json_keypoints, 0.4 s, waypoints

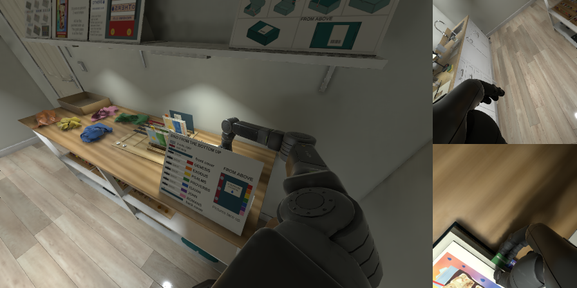R 495 -479 47, 61 39 -70, -67 -22 -71, 15, tips 15 33 124, 24 62 126, 6 63 125, -10 41 63, -22 39 57. L 278 381 343, 0 0 -100, -87 -50 0, 96, tips 15 12 123, 21 -106 124, 4 -106 125, -13 -107 122, -28 -104 102. Base. Head -43 39. Camera 55 -59 619, 57 -54 -62, -68 -73 0
{"right": {"points": [422.0, -524.7, 130.1, 506.5, -474.6, 59.0, 483.1, -482.4, 34.3], "thumb": [14.9, 32.7, 124.4], "index": [24.2, 62.1, 125.7], "middle": [6.5, 63.1, 125.5], "ring": [-9.9, 40.7, 63.0], "little": [-21.5, 39.1, 57.0]}, "left": {"points": [277.5, 380.8, 462.8, 227.3, 351.9, 342.8, 327.7, 410.0, 342.9], "thumb": [15.1, 12.0, 123.1], "index": [21.1, -105.7, 124.2], "middle": [4.0, -106.2, 125.3], "ring": [-12.5, -106.9, 121.5], "little": [-28.1, -104.4, 102.2]}, "base": [0.0, 0.0, 0.000], "head": [-0.753, 0.673]}

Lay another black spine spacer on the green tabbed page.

{"right": {"points": [410.5, -520.5, 184.8, 493.3, -468.3, 111.5, 462.1, -484.7, 79.9], "thumb": [14.9, 25.7, 124.4], "index": [24.2, 68.1, 125.7], "middle": [6.5, 68.0, 125.5], "ring": [-9.9, 40.8, 65.3], "little": [-21.5, 38.9, 59.1]}, "left": {"points": [275.5, 379.8, 463.7, 225.5, 351.0, 343.6, 325.9, 409.0, 343.8]}, "head": [-0.751, 0.672]}
